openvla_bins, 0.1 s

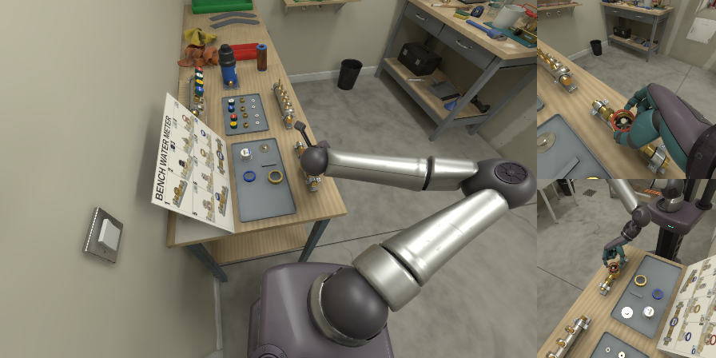R 146 -93 788, -30 9 95, 84 -44 31, 28, tips 15 16 124, 15 73 125, 7 45 65, -10 42 57, -22 41 52. Camera 688, 0 -57 -82

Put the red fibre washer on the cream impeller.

128 128 128 128 128 128 35 128 128 128 129 127 128 127 128 127 128 128 128 128 128 128
